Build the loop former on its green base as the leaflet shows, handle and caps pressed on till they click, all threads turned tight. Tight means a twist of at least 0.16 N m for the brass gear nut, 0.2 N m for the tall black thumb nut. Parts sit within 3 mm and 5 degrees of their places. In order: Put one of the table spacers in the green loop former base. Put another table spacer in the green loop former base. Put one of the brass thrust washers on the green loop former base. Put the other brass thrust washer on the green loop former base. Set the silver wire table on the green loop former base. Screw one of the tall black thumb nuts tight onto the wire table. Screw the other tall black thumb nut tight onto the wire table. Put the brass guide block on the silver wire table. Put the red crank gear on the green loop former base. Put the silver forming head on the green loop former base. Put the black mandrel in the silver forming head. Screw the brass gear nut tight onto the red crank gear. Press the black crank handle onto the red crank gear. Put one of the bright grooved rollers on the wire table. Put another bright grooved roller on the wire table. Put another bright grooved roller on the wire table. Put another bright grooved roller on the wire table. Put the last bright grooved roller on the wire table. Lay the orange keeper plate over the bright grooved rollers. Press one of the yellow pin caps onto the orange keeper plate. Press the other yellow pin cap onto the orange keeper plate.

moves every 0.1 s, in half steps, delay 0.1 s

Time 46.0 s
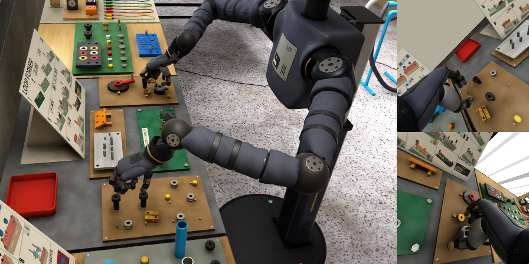C537 R473707599500600499403500523025t516519607i516575608m506544574r490540566l478539560e525654669 L472693443500600500600500503036t515479625i524427625m506427625r490460566l479461560e574655425

R478502591500540500500e529484528
R478506591501540498500e527486524
R482514584501536498500
R485524570500530500500
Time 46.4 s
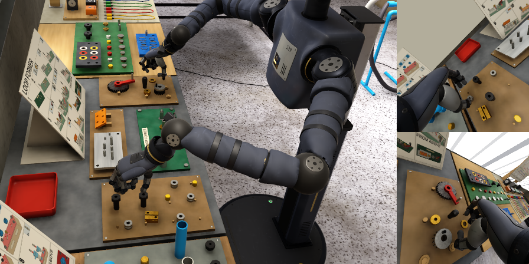C537 R469708618500600499413500550025t516519607i516575608m506544574r490540566l478539560e531650675 L472693443500600500600500503036t515479625i524427625m506427625r490460566l479461560e574655425

R488532547500522500500
R493534527502514501500
R497528512
R500514504
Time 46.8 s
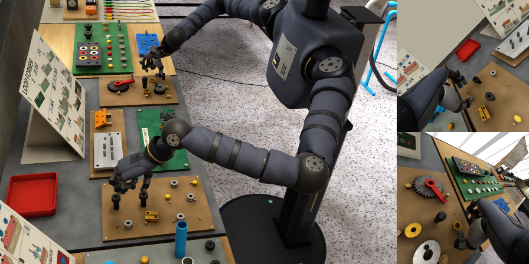C537 R467715627500600500421500562025t516519607i516575608m506544574r490540566l478539560e534651677 L472693443500600500600500503036t515479625i524427625m506427625r490460566l479461560e574655425

hold
hold
hold
R502508501500502500500
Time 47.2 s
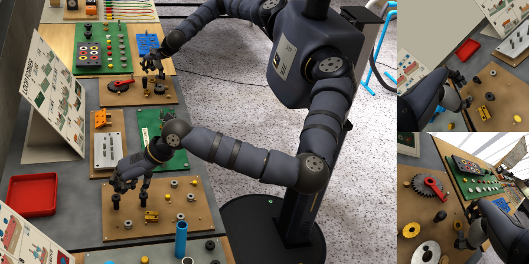C537 R467716628500600500421500562025t516519607i516575608m506544574r490540566l478539560e534651677 L472693443500600500600500503036t515479625i524427625m506427625r490460566l479461560e574655425

R504518502
R503524499
R500524500
R500522500
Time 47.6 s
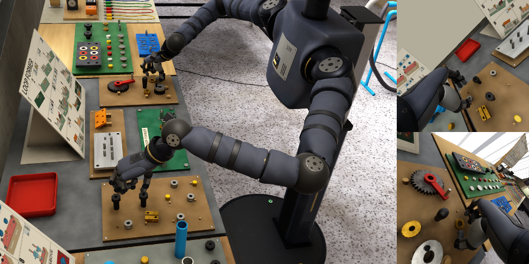C537 R467720628500600500422500562025t516519607i516575608m506544574r490540566l478539560e534652676 L472693443500600500600500503036t515479625i524427625m506427625r490460566l479461560e574655425

R502518501
R501510498
hold
Rt501500499
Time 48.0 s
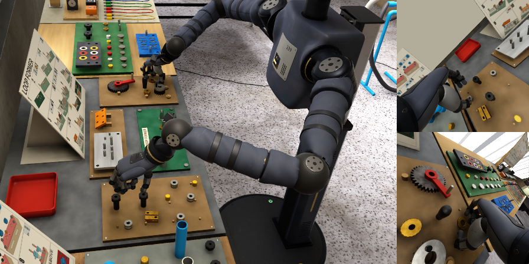C537 R467722628500600500422500562025t516519607i516575607m506544574r490540566l478539560e534654676 L472693443500600500600500503036t515479625i524427625m506427625r490460566l479461560e574655425

L500500500
Rt501504499i501496500
Rt500504500i501495500
hold
Ri500495501
Rt500501500i499500500
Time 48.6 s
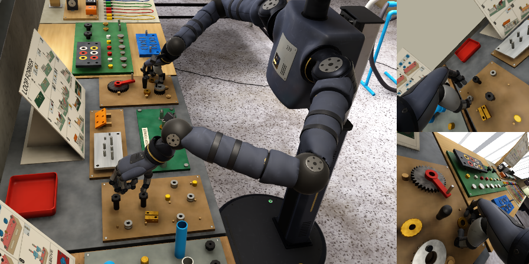C537 R467723628500600500422500562020t517523606i517571607m506544574r490540566l478539560e534654676 L472693443500600500600500503036t515479625i524427625m506427625r490460566l479461560e574655425

Rt500503500
Rt500503500i500501500
R502502501t501504500
hold
hold
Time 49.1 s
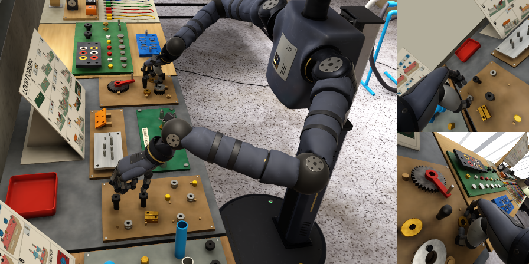C537 R467723628499600500422500562016t517526606i517572607m506544574r490540566l478539560e534654676 L472693443500600500600500503036t515479625i524427625m506427625r490460566l479461560e574655425

Rt500502500
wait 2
Rt499498500i500498500
Rt500500499i501496499m500500497r500501498l501500498
Rr500500497
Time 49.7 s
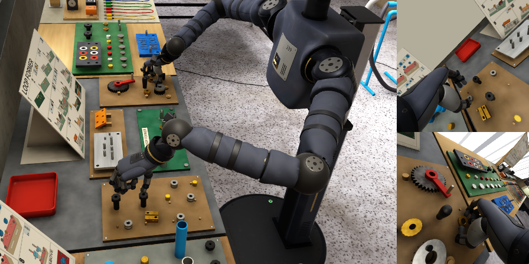C537 R467723628499600500422500562014t517528606i517572607m506544574r490540566l478539560e534654676 L472693443500600500600500503036t515479625i524427625m506427625r490460566l479461560e574655425

R500500500t500502499m500500497l501500497
R500484500i500497500m500500497r500500497
R501468498m500500497r500500497l500500498
R503446488t500502500m500500497r500500497l500500498
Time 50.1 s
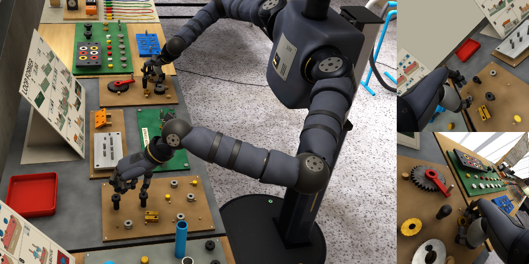C537 R468722628500600500422500562013t517528605i518568607m506544570r490540563l479539557e534653676 L472693443500600500600500503036t515479625i524427625m506427625r490460566l479461560e574655425

R506434472t500503500i500497500m500500497r500500497l500500498
R513442445i500497499m500500497l500501498e469492480
R518458418r500501498l500501498
R520476402t501504499i501497499m500501498
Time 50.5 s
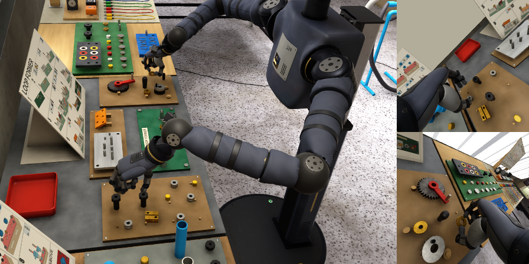C537 R469710622499600500422500562012t517528606i517568607m506544566r490540559l479540554e531651675 L472693443500600500600500503036t515479625i524427625m506427625r490460566l479461560e574655425

R523492397r500501499l500501499
R524498397r499501499
R524500397
R525500395e446524414
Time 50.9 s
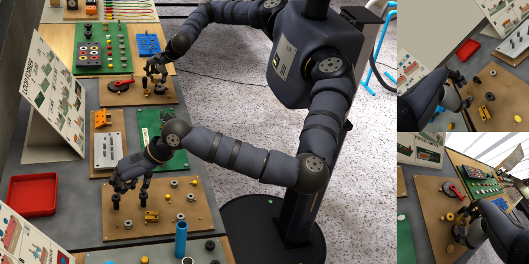C537 R473707600500600500422500562012t517529607i518568608m506545564r490541558l478541553e519657661 L472693443500600500600500503036t515479625i524427625m506427625r490460566l479461560e574655425

R525500395e445502411
R523500397e444478408
R523502401498498499500e448462408
R521504415e460462422
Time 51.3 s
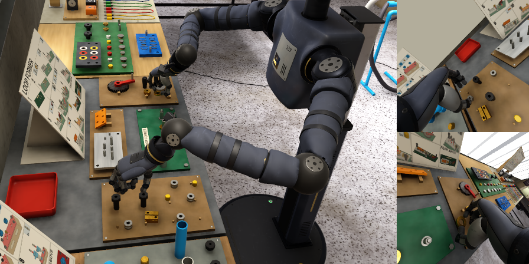C537 R478707578500600500422500562012t517529607i518568608m506545564r490542557l478541552e507658642 L472693443500600500600500503036t515479625i524427625m506427625r490460566l479461560e574655425

R517506431496500500500e472468434
R511508455494500499500e484480461
R507510475494500499500e493490482
R502508490496500500500e498496495
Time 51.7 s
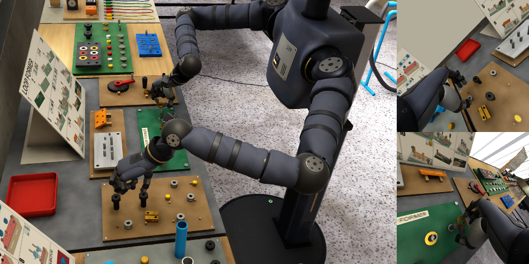C537 R482708563499600497421501562012t517529607i518568608m506545564r490542557l478541552e500652628 L472693443500600500600500503036t515479625i524427625m506427625r490460566l479461560e574655425

hold
hold
hold
R504500502
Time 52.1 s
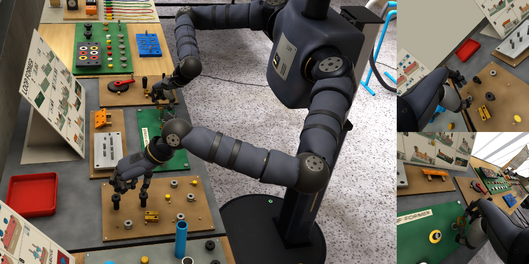C537 R482709561499600496422502562012t517529607i518568608m506545564r490542557l478541552e500651627 L472693443500600500600500503036t515479625i524427625m506427625r490460566l479461560e574655425

R506502502e497488501
R505502504e496480500
R503500503e497484503
R503502503e499494502
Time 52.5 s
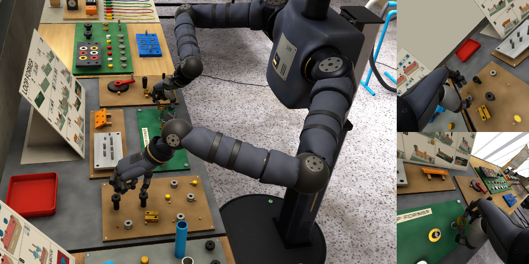C537 R483710562499600495421502562012t517529607i518568608m506545564r490542557l478541552e499649627 L472693443500600500600500503036t515479625i524427625m506427625r490460566l479461560e574655425

R502506501e500500500
R500508500e500502500
R500508500
R500506500
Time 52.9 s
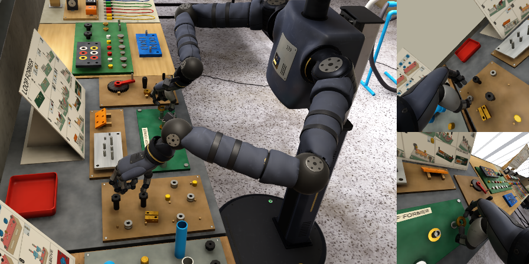C537 R483711562499600496421502562012t517529607i518568608m506545564r490542557l478541552e499649627 L472693443500600500600500503036t515479625i524427625m506427625r490460566l479461560e574655425

R500506500
R500506500
R500508500
R500510500
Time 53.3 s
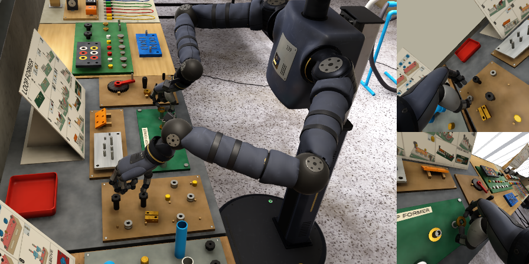C537 R483712562499600496421502562012t517529607i518568608m506545564r490542557l478541552e499650627 L472693443500600500600500503036t515479625i524427625m506427625r490460566l479461560e574655425

R500514500
R502518501
R502518501
R500518500
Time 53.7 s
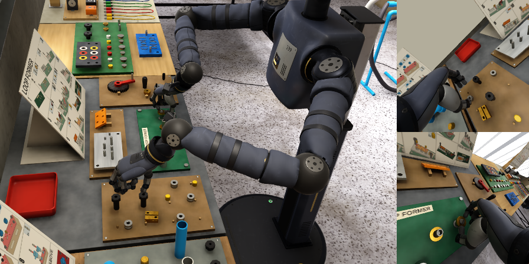C537 R483716562499600496422502562012t517529607i518568608m506545564r490542557l478541552e500651627 L472693443500600500600500503036t515479625i524427625m506427625r490460566l479461560e574655425

R500518500
R500516500
R500516500
R500512500
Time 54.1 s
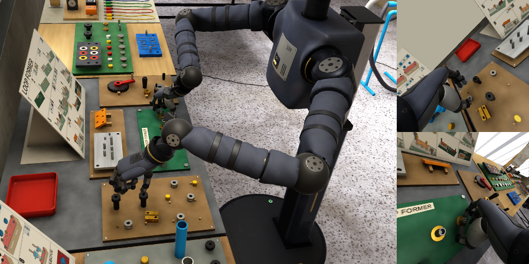C537 R483720562499600496422502562012t517529607i518568608m506545564r490542557l478541552e500654627 L472693443500600500600500503036t515479625i524427625m506427625r490460566l479461560e574655425

R500508500
hold
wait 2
Rt500502499i500498499 Lt500508499i500492500m500492500
Rt500501500i500499500 Lt500516499i500484500m500484500
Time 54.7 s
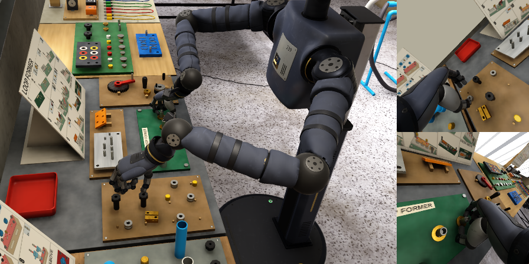C537 R483721562499600496422502562012t517529607i518568607m506545564r490542557l478541552e500654626 L472693443500600500600500503036t515479625i524427625m506427625r490460566l479461560e574655425

Rt500498500i500502500 Lt500523500i500478500m500477500
Rt500497501i500503500 Lt500525499i500476499m500474500
Rt500495500i500505500 Lt500519499i500483499
Rt499492501i499505500m500499504r500499502l500500502
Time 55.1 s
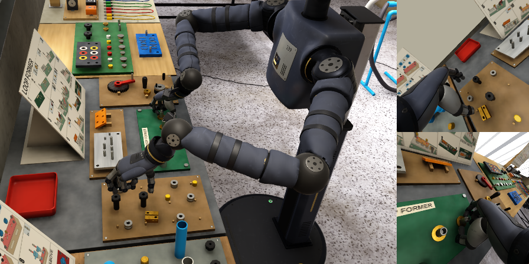C537 R483721562499600496422502562014t517528607i518569607m506545564r490542557l478541552e500654626 L472693443500600500600500503083t515502625i524404625m506403626r490460566l479461560e574655425

Rm500499507r501497503 Li500497500
Rt499496499m500499507r500499506l501498504
Rm500500505l501499503
Rm500500503r500500503l500500503
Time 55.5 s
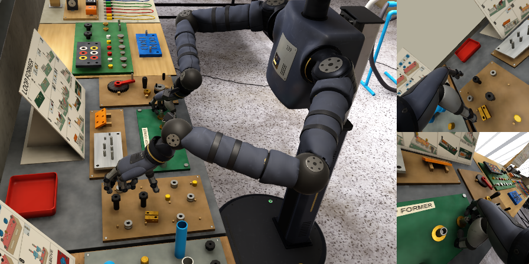C537 R483721562499600496422502562023t516520607i517574607m506543571r490539561l478541555e500654626 L472693443500600500600500503096t515512623i524395625m506394625r490460566l479461560e574655425

Rm500500502r500500502l500500502
Rr500500502
Rm500500501
Rl500500501
R500492500502500501500r500500501
R500480500507500499500l501499501
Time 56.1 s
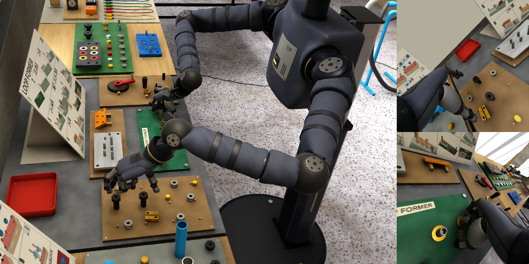C537 R483721562499600496421502562024t516520606i517574607m506543574r490540565l478540558e500654626 L472693443500600500600500503096t515512623i524396625m506394625r490460566l479461560e574655425

R499454502507498499500e491464492
R497426503504498500500e486426498
R488406512502494501500e489396511 L495500511
R482400523500488500500e499404532 L487502529500498500500
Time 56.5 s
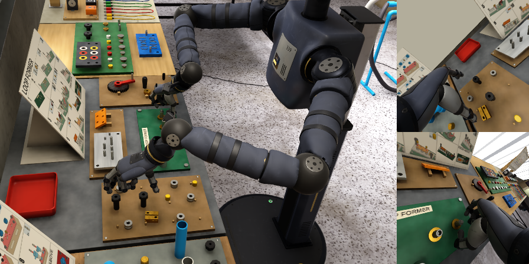C537 R483712562500600499421500561024t516520606i517574607m506543574r490540566l479539559e498646625 L472693443500600500600500503096t515512623i524396625m506394625r490460566l479461560e574655425

R469412537501480498500e513426562 L477506553500496500500
R453434554501470498500 L467508573498494499500
R441458566500464500500 L458510588498494499500
R437482571500460500500 L456512597500492500500
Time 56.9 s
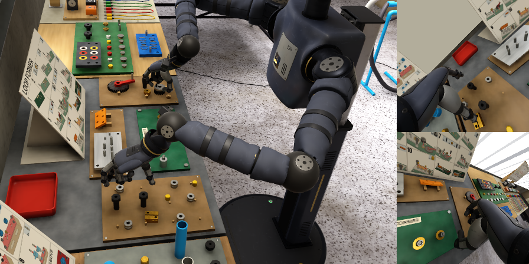C537 R476693570500600500413500549024t516520606i517574607m506543574r490540566l479539559e501630637 L468694453500600500600500505096t515512623i524396625m506394625r490460566l479461560e567657428

R434494572500458500500 L456510597500492500500
R434498574500456500500 L456512597500492500500
R434500574499456502500 L456512597500492500500
R434500574499458502500 L456512598499492502500
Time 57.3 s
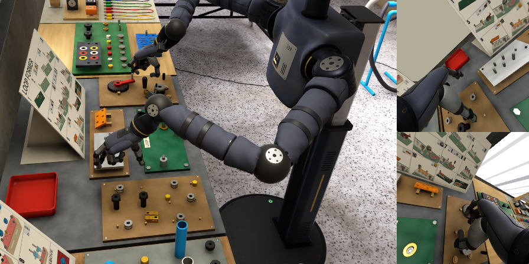C537 R463691585501600500402501520024t516520606i517574607m506543574r490540566l479539559e511629657 L458697473500600500599500511096t515512623i524396625m506394625r490460566l479461560e553661439

R434500574499458502500 L456512598499494502500e437504566
R434500574499458502500 L456516597500494500500
R435502570500460500500 L458520587500494500500
R439504565500462500500 L466526575500494500500
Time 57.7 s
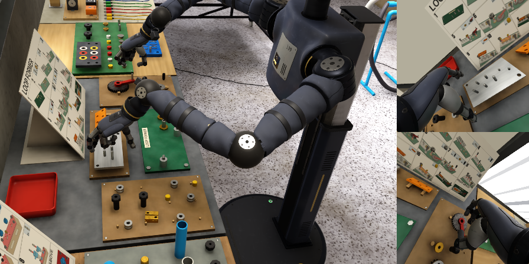C537 R447691603500600500401500486024t516520606i517574607m506543574r490540566l479539559e522631669 L448701497501600500599499517096t515512623i524396625m506394625r490460566l479461560e537663458

R450508555499468502500 L475530554499496502500
R462512543499474502500 L486534533499498502500
R476510527499484502500 L494528515
R489506511
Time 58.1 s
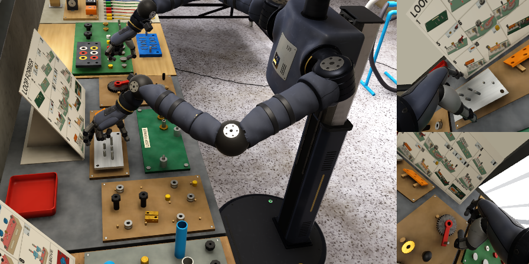C537 R438693613500600499406500466024t516520606i517574607m506543574r490540566l479539559e523632671 L443706507500600500598500519096t515512623i524396625m506394625r490460566l479461560e534665465

hold
R501498498502500501500 L503500499
hold
hold
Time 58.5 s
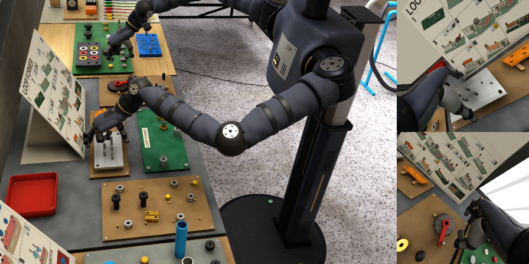C537 R436693614500600500407500463024t516520606i517574607m506543574r490540566l479539559e523633670 L443708507500600500598500519096t515512623i524396625m506394625r490460566l479461560e534666466

hold
R502500501
R503500499
hold
hold
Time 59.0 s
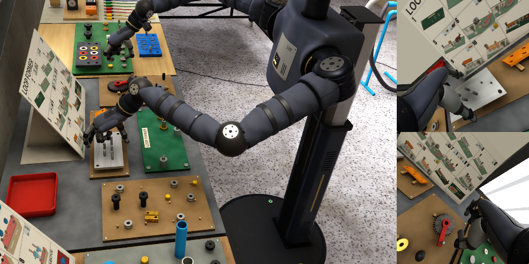C537 R437693614500600500407500463024t516520606i517574607m506543574r490540566l479539559e523633671 L443708507500600500598500519096t515512623i524396625m506394625r490460566l479461560e534666466

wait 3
R500500500
hold
Rt501498504i500503505m500500503
Rt502491512i501512514m499503519
Rt501481517i503523516m498523541
Rt500473513i506525511m500547545
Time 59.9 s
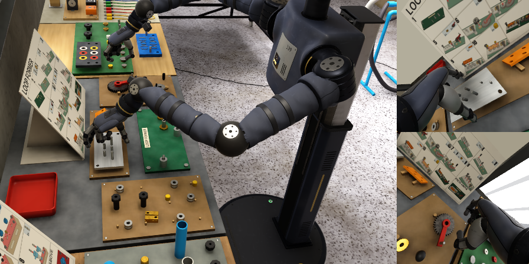C537 R436694614500600500407500463029t517517611i516579614m506543580r490540566l479539559e523633670 L443708507500600500598500519096t515512623i524396625m506394625r490460566l479461560e534666466

Rt500478505i506517503m501558530
Rt498487499m502535510
Ri502502499m501520500
Ri501501500m500508499
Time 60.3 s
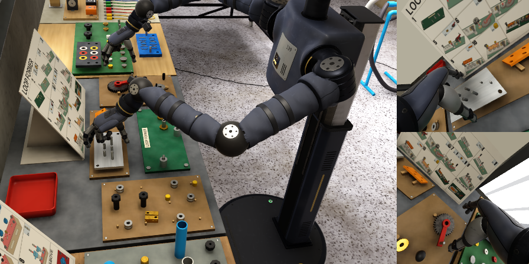C537 R436694614500600500407500463096t517490624i523605624m506599626r490540566l479539559e523633670 L443708507500600500598500519096t515512623i524396625m506394625r490460566l479461560e534666466

Rt499499500
Rm500502500
hold
hold
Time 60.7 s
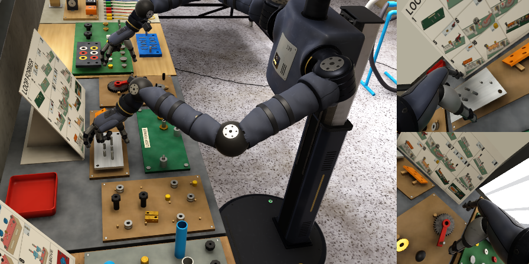C537 R437694614500600500407500463096t515487623i524606624m506606625r490540566l479539559e523633670 L443708507500600500598500519096t515512623i524396625m506394625r490460566l479461560e534666466

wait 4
Rt500502501i500495501m500497500 L500510500500498500500
Rt500510501i500486501m500489500 L498520499
Rt500511501i500486501m500488500 L498526499
Rt500514501i500488500m500488500 L500526500
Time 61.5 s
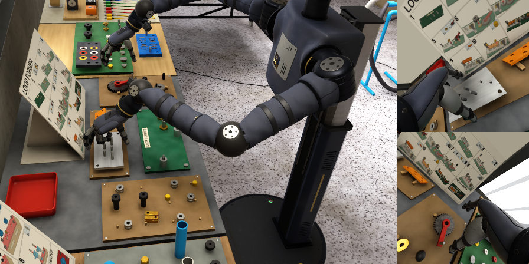C537 R437693614500600500407500463094t515491624i524599625m506602625r490540566l479539559e523633670 L443710507500600500598500520096t515512623i524396625m506394625r490460566l479461560e534667467

Rt500512500i500489500m500488500 L502524501
Rt500512500i500489500m500488500 L500518500502498501500
Rt500512500i500488500m500488500 L500510500
Rt500511500i500495500m500489500 L500504500500500500500
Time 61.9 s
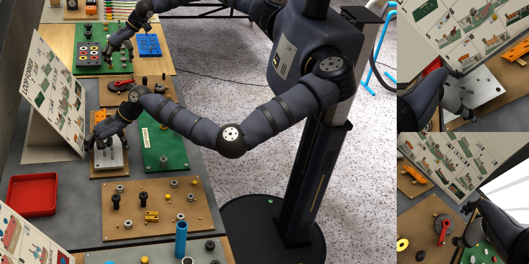C537 R437693614500600500407500463062t515507625i524583626m506586625r490540566l479539559e523633670 L443715507500600500598500521096t515512623i524396625m506394625r490460566l479461560e535669467

Rt500503500i500496500m500495500
Rt500502500i500498500m500496500
Rm500499500
Rt500505499i500497499m500497499r500501498l500500499
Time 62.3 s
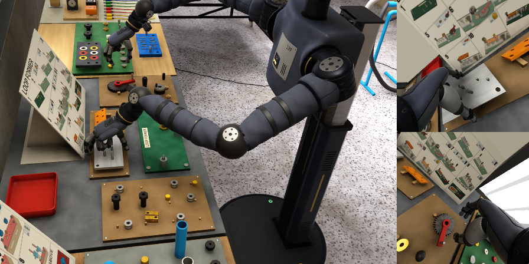C537 R436694614500600500407500463045t515516625i524576626m506576625r490540566l479539559e523633670 L443716507500600500598500521096t515512623i524396625m506394625r490460566l479461560e535669468

Rt500501500i500499500m500499500r500501500l500500501
Rt500505499i500497499m500497499r500501499l500500499
Rt500500501i500501500m500501500r500500501l500500501
Lt500491501i500504500m500505500
Li500504500
Lt500492501i500503500m500505500
Rt500500499 Lt500499500i500496499m500505500
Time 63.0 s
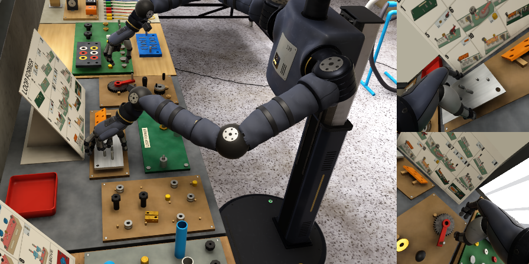C537 R437694614500600500407500463041t515518625i524575625m506575625r490540566l479539560e523633670 L443716507500600500598500521091t515506624i524402627m506398625r490460566l479461560e535669468

Li500494498m500505500
Lm500505500
Lm500505500
Lm500505500
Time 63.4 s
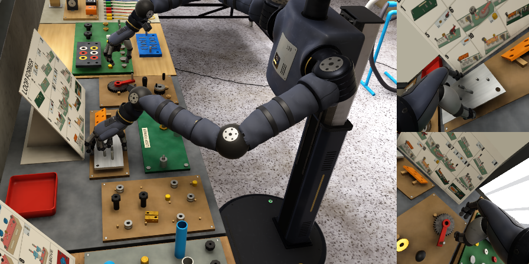C537 R437693614500600500407500463041t515518624i524575625m506575625r490540566l479539560e523633670 L443716507500600500598500521089t515506624i523400626m506404625r490460566l479461560e535669468

Lt500488502i500501500r500500499l500500499
Lt501476502i500506502m500509500r500500497l501500497
Lt501465500i499511502m500514499
Lt501467500m500515499r500500497l501499497
L500490500t501469499m500517499r500500497l501499497
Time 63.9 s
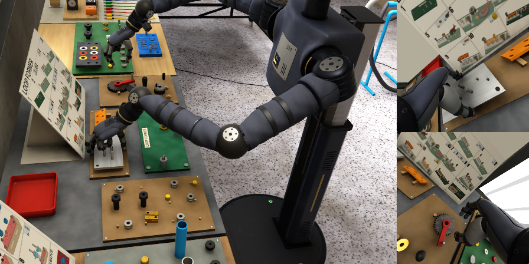C537 R437693614500600500407500463041t515518624i524575625m506575625r490540566l479539560e523633670 L443716507500600500598500521083t515502625i523402627m506404625r490460564l479461558e535669468

L500470500r500500497e495482491
L514450504t500470499i500510502r500500497l500500498
L540438508r500500497l500500498
L566446513
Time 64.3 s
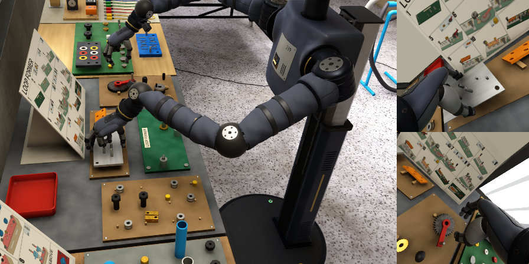C537 R436694614500600500407500463041t515518624i524575625m506575625r490540566l479539560e523633670 L444711508500600500598500521083t516501625i523402627m506404625r490460560l479460554e535667466

L584464518t500471499r500499497l500499498
L593484520
L595494521e530514465
Re498494499 L596498524e529512469
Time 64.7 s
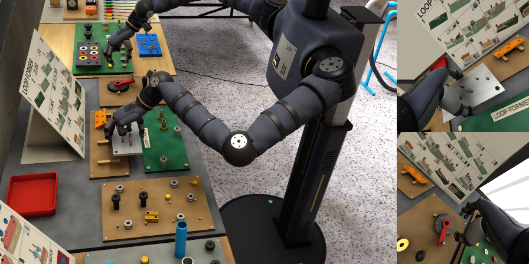C537 R436693614500600500407500463041t515518624i524575625m506575625r490540566l479539560e523633670 L460703511499600500598501521083t515501625i524402627m507404625r490459557l479460552e540668458

L596498524r499499499l500499499e527514477
L595500521e526516481
L588504518e523516486
L573508518e519516491
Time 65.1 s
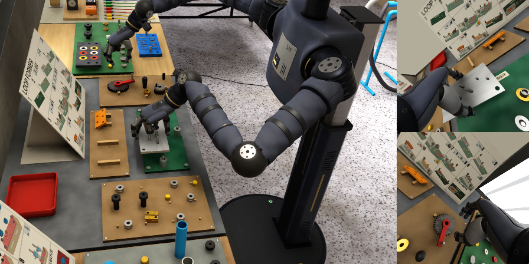C537 R436694614500600500407500463041t515518624i524575625m506575625r490540566l479539560e523632670 L480703515499600500598501521083t515501625i524402627m507404625r490458556l478459551e546671452

L553510514e515514496
L534510508e510510498
L514504504e503504497
L504500502
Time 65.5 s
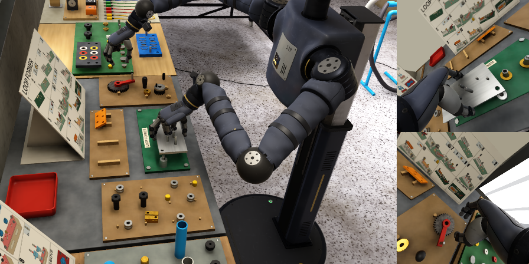C537 R436694614500600500407500463041t515518624i524575625m506575625r490540566l479539560e523632670 L492705518500600500598500521083t515501625i524402627m507404625r490458556l478458551e549674451

hold
hold
L503500499500502500500
L504504500
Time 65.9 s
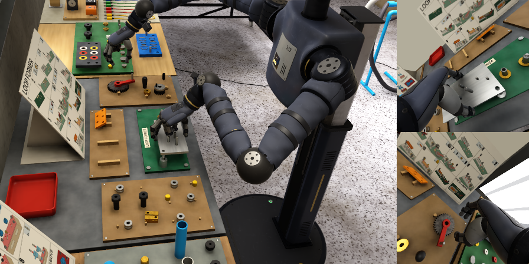C537 R436694614500600500407500463041t515518624i524575625m506575625r490540566l479539560e523632670 L493706518500600500598500521083t515501625i524402627m507404625r490458556l478458551e549674451

L504506500499500497500
L502504501
L500504500500500500500
L500504500
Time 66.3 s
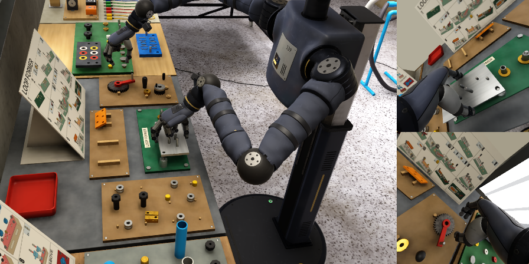C537 R436694614500600500407500463041t515518624i524575625m506575625r490540566l479539560e523632670 L493707518501600500598499520083t515501625i524402627m507404625r490458556l478458551e550675451

L500504500
L502502501
L502504501
L500504500
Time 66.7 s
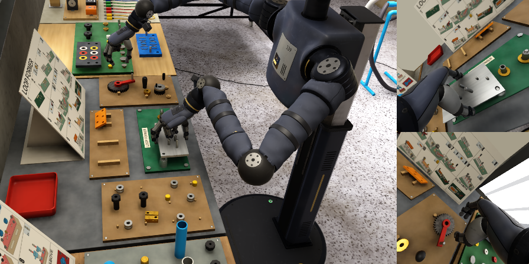C537 R436694614500600500407500463041t515518624i524575625m506575625r490540566l479539560e523632670 L493709518501600500598499520083t515501625i524402627m507404625r490458556l478458551e550676451

hold
hold
hold
L502500501
